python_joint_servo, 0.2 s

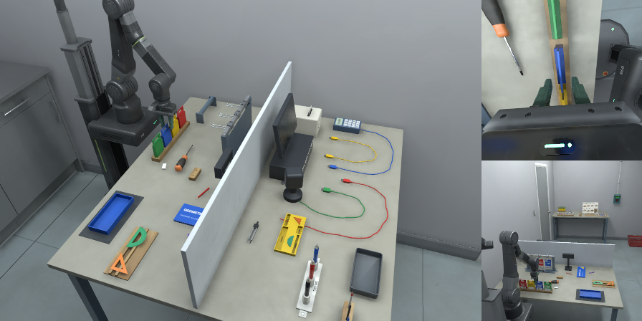R joints 6 21 118 0 41 -97, 354 -97 106, -1 0 -100, -100 -2 1, 36. Torso joints 485. Base. Camera 1281 -1401 1162, -30 71 -64, 93 36 -4
arm.servo_j([0.108, 0.364, 2.066, 0.000, 0.717, -1.699])
arm.gripper.move(0.036)
torso.move(0.485)
base.move(0.000, 0.000, 0.000)

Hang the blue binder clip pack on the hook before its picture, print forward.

arm.servo_j([0.109, 0.421, 2.086, -0.001, 0.637, -1.699])
